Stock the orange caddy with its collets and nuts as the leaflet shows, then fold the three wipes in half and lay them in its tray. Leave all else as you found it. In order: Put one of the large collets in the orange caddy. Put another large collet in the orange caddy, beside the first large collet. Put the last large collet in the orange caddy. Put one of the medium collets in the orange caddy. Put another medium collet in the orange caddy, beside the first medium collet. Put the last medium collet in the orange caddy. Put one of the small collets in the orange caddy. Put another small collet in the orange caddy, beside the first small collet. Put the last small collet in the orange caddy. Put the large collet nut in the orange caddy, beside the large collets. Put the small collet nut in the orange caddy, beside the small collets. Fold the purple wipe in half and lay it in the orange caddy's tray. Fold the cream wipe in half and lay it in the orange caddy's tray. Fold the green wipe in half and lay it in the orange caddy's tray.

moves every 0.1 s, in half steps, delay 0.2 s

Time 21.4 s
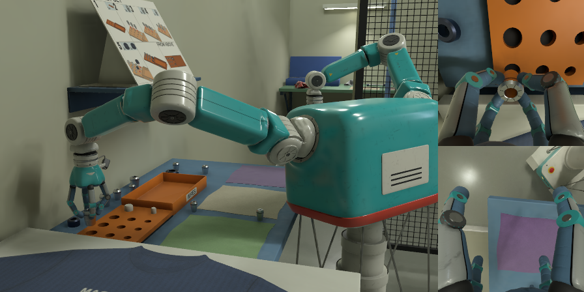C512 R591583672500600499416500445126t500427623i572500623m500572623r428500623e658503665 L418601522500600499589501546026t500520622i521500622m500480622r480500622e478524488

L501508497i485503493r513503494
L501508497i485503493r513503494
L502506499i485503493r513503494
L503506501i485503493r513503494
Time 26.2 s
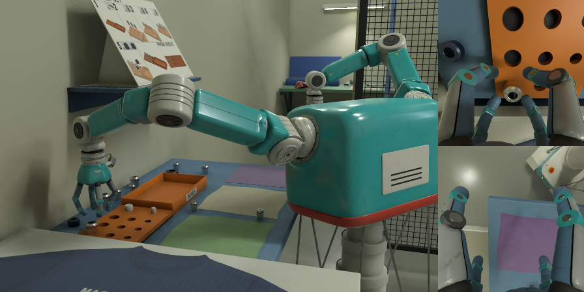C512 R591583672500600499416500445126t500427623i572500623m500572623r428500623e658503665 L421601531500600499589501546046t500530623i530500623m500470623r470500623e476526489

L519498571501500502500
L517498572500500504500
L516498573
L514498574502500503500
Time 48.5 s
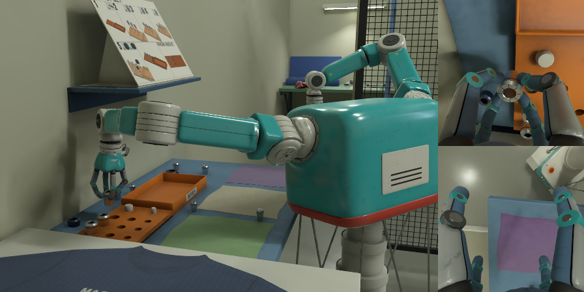C512 R591583672500600499416500445126t500427623i572500623m500572623r428500623e658503666 L422600557489599503589508546026t500519623i521500623m500479623r480500623e467539498

L518500469
L515498476
L511500484
L506498491
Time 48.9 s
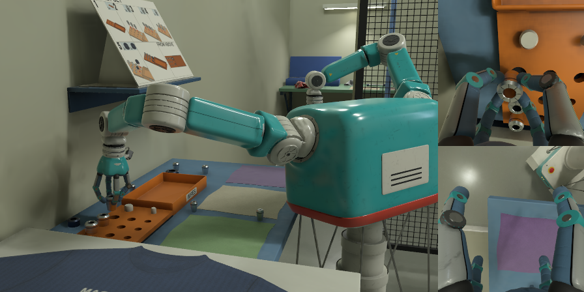C512 R591583672500600499416500445126t500427623i572500623m500572623r428500623e658503666 L427601549490599503589508546026t500519623i521500623m500479623r480500623e474529491

L504498495
hold
hold
hold
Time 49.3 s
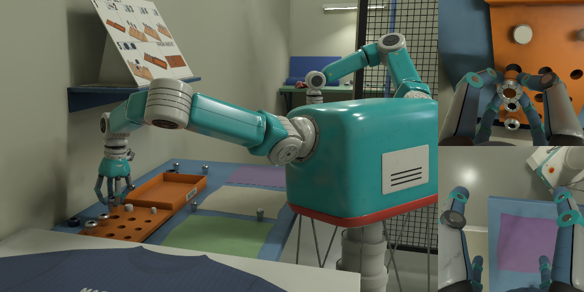C512 R591583672500600499416500445126t500427623i572500623m500572623r428500623e658503666 L427601548490599503589508546026t500519623i521500623m500479623r480500623e474527491

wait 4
L500498500
hold
L500500500
L501504502
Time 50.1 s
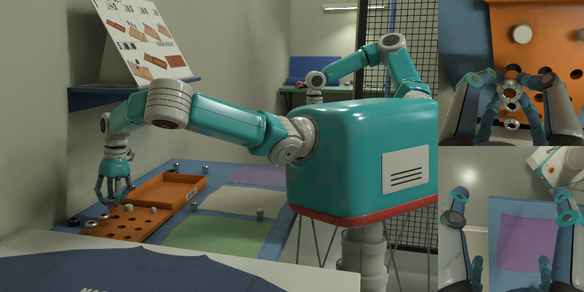C512 R591583672500600499416500445126t500427623i572500623m500572623r428500623e658503666 L427602548490599503589508546026t500519623i521500623m500479623r480500623e474528491

L501506502
L502506499
L502506499
L502508499
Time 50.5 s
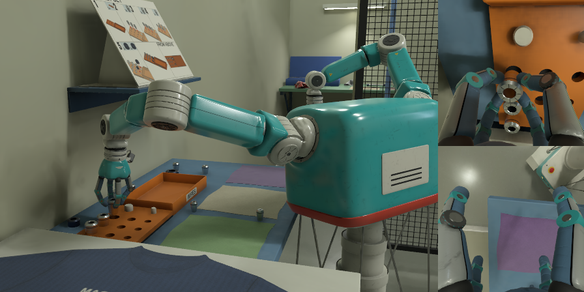C512 R591583672500600499416500445126t500427623i572500623m500572623r428500623e658503666 L427603548490599503589508546026t500519623i521500623m500479623r480500623e474529491

L500508500
L500506500
L502506499
L502506499
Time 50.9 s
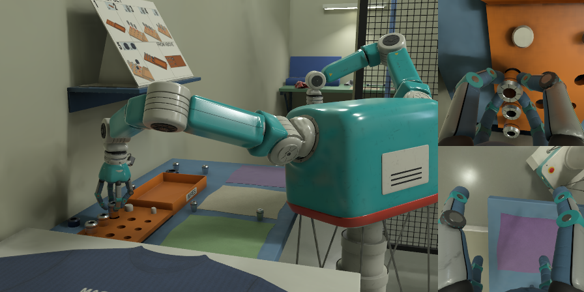C512 R591583672500600499416500445126t500427623i572500623m500572623r428500623e658503666 L427605548490599503589508546026t500519623i521500623m500479623r480500623e473529491

L502506499i484501493r515501493
L499506498i484501493r515501493
L501506497i484501493r515501493
L502506499i484501493r515501493
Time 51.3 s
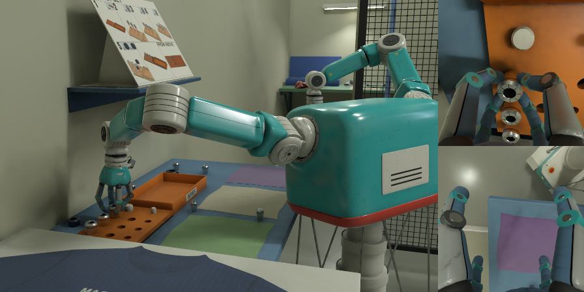C512 R591583672500600499416500445126t500427623i572500623m500572623r428500623e658503666 L427608548490599503589508546026t500519623i521500623m500479623r480500623e473530491

L502504499i484501493r515501493
L502496499t500488495i484501493r515501493
Li484501493r515501493
Li484501493r515501493
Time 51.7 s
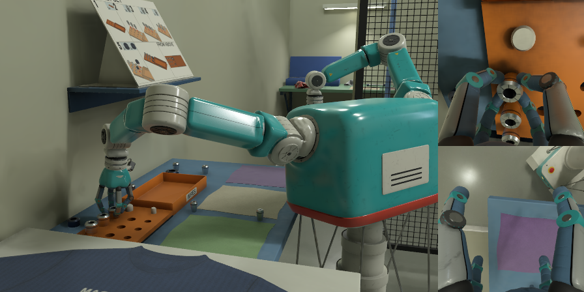C512 R591583672500600499416500445126t500427623i572500623m500572623r428500623e658503666 L427609548489599503589508546026t500519623i521500623m500479623r480500623e473531492

Li484501493r515501493
Lt500488494i484501493r515501493
Li484501493r515501493
L500498500t500490495i487501494m500514494r512501494
Lt500496498i495500498m500505498r505500498
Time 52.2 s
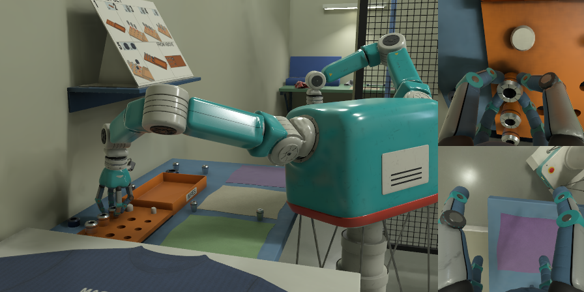C512 R591583672500600499416500445126t500427623i572500623m500572623r428500623e658503666 L427609548490599503589508546026t500519623i521500623m500479623r480500623e473531491

Lt500501500i501500500m500499500r499500500
Lt500502500i502500500m500498500r498500500
Lt500503500i503500500m500497500r497500500
Lt500504500i504500500m500496500r496500500
Lt500507500i506500500m500494500r493500500
Li504500500m500496500r495500500
hold
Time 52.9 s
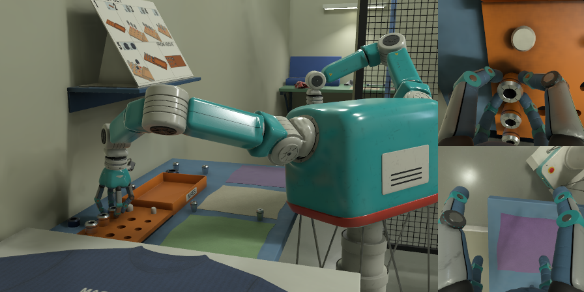C512 R591583672500600499416500445126t500427623i572500623m500572623r428500623e658503666 L427609548490599503589508546035t500524623i525500623m500475623r476500623e473531492

Li501500500
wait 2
L502494499t500498499i497500499m500503499r502500499
L502488499t500494498i492500498m500509497r507500498
L502480499t500498500i497500500m500503500r502500500
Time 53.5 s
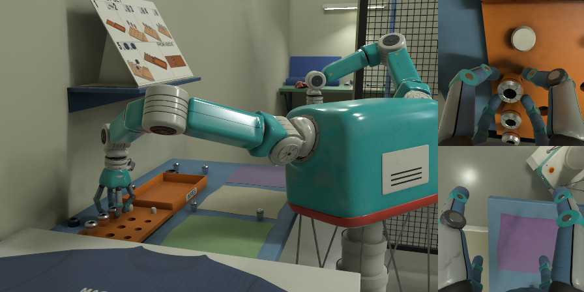C512 R591583672500600499416500445126t500427623i572500623m500572623r428500623e658503666 L427609548490599503589508546043t500528623i528500623m500472623r472500623e473531492

L500472500t500496499i493500498m500507498r507500498
L496470509t500502501i503500501m500497501r498500501
L495472522m500496501
L492484540r496500502
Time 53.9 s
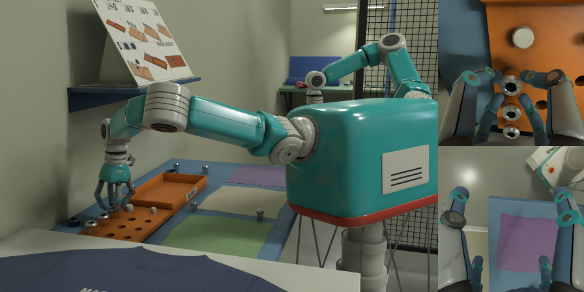C512 R591583672500600499416500445126t500427623i572500623m500572623r428500623e658503666 L427604549490599503589508546032t500524622i522500622m500478622r477500621e473530491

L488494555
L485500566
L486500571
L487498572
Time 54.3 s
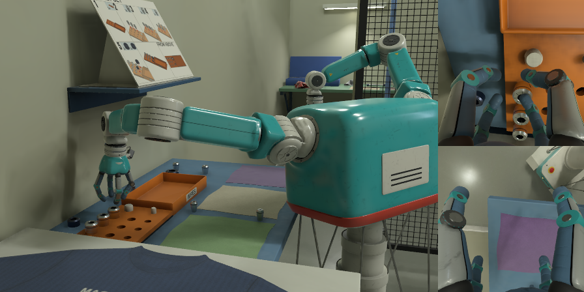C512 R591583672500600499416500445126t500427623i572500623m500572623r428500623e658503666 L425602559490599503589508546039t500526623i526500623m500474623r474500623e469536495

L486500571
L486500571
L487500570
L488500567
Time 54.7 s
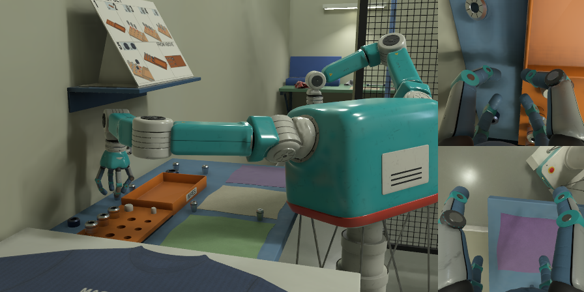C512 R591583672500600499416500445126t500427623i572500623m500572623r428500623e658503665 L422603575490599503589507546039t500526623i526500623m500473623r473500623e463549508

L489502561
L494502554
L496502545
L496502535
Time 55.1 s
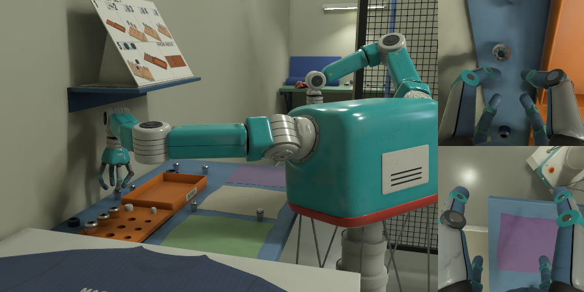C512 R591583672500600499416500445126t500427623i572500623m500572623r428500623e658503665 L419604591490599503589508546039t500526623i526500623m500473623r473500623e460556526

L500502526
L501500516
L499498510
L500498504
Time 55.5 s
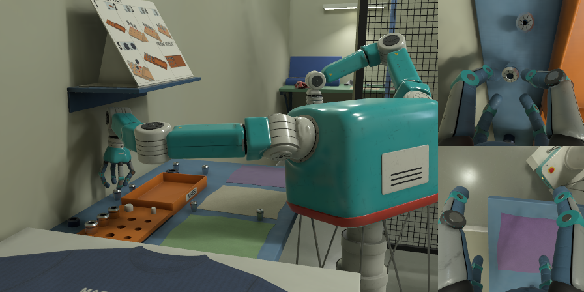C512 R591583672500600499416500445126t500427623i572500623m500572623r428500623e658503665 L419605597490599503589508546039t500526623i526500623m500473623r473500623e460557532

hold
hold
hold
L499498498
L499502498
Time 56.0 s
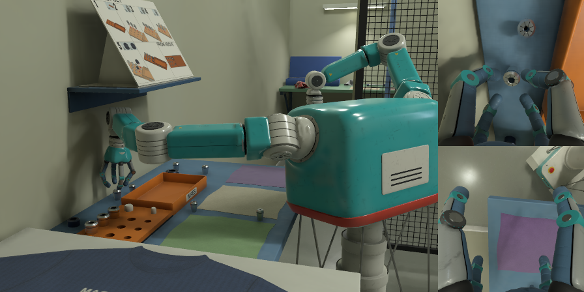C512 R591583672500600499416500445126t500427623i572500623m500572623r428500623e658503666 L419605598489599503589508546039t500526623i526500623m500473623r473500623e460557534

L500506500
L502512499
L501516497
L499518498
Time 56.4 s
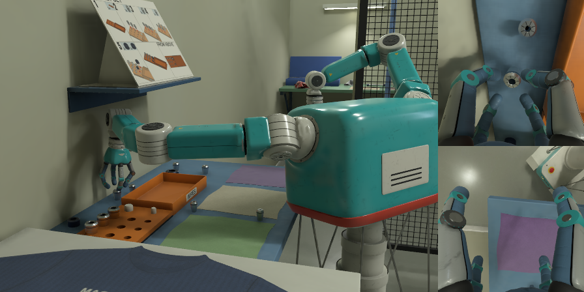C512 R591583672500600499416500445126t500427623i572500623m500572623r428500623e658503666 L418606598489599503589508546039t500526623i526500623m500473623r473500623e460558534

L500516500
L502512499
L502508499
hold
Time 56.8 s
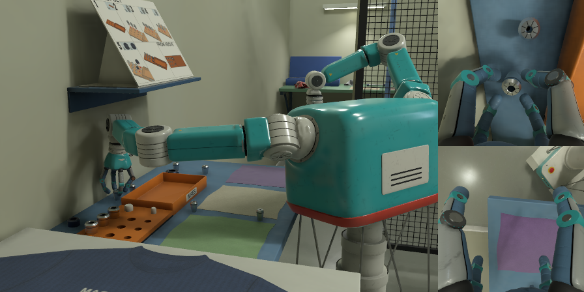C512 R591583672500600499416500445126t500427623i572500623m500572623r428500623e658503666 L418610598490599503589508546039t500526623i526500623m500473623r473500623e460560534

L501500497
Lt500497500i496500500m500504500r505500500
Lt500489500i489500500m500512500r512500500
L500496500t500489500i488500500r513500500
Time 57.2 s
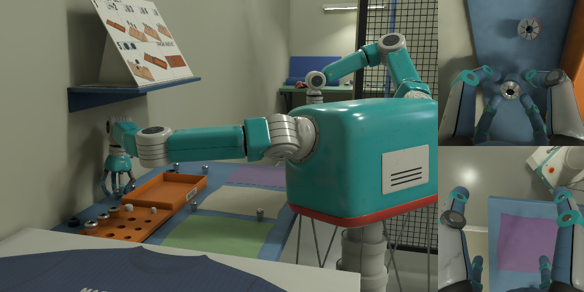C512 R591583672500600499416500445126t500427623i572500623m500572623r428500623e658503666 L418612598490599503589508546038t500526623i526500623m500474623r474500623e460560534

Lt500497500i498500499m500503499r503500499
Lt500497498i494500497m500506497r507500496
Lt500493495i488500493m500512493r512500493
Lt500490495i485500493m500515493r514500493
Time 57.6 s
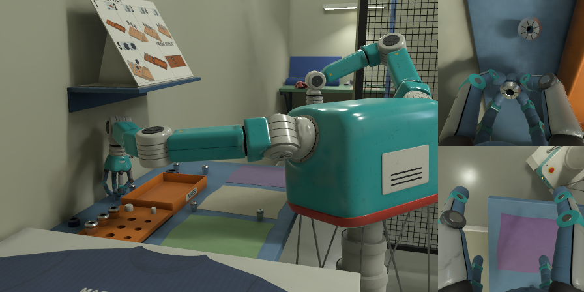C512 R591583672500600499416500445126t500427623i572500623m500572623r428500623e658503666 L418612598490599503589508546024t500519623i519500623m500481623r482500623e460560534

Lm500513493
Lm500512494
hold
hold
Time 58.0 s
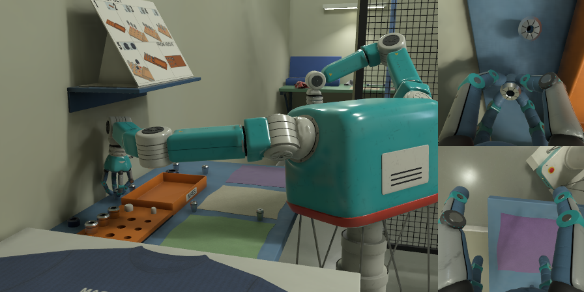C512 R591583672500600499416500445126t500427623i572500623m500572623r428500623e658503666 L418612598489599503589508546020t500517622i517500622m500483622r484500622e460560534

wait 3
L502492499
L502486499
L502478496
L502470496
L502460496
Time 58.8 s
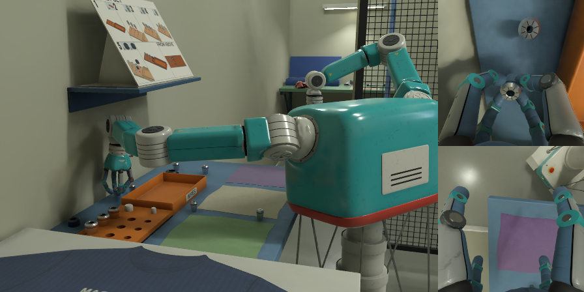C512 R591583672500600499416500445126t500427623i572500623m500572623r428500623e658503666 L418610598489599503589508546020t500517622i517500622m500483622r484500622e460559533

L507454493
L518458479
L526466462
L536480449
